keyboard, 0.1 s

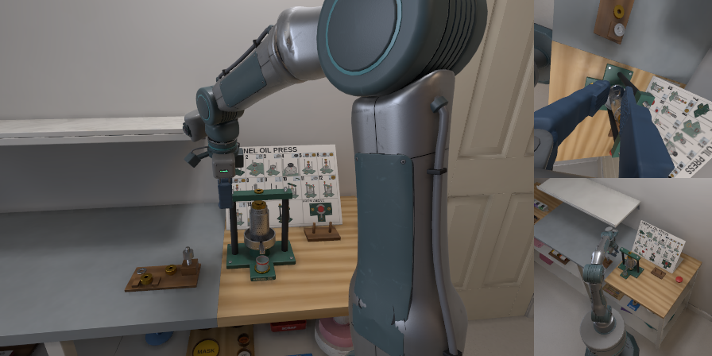R -107 290 648, -5 96 29, -14 -30 95, 21. Base. Camera 515, 0 35 94, 100 1 0

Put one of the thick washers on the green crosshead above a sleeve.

> d5 r9 w18 e1 l1 x1
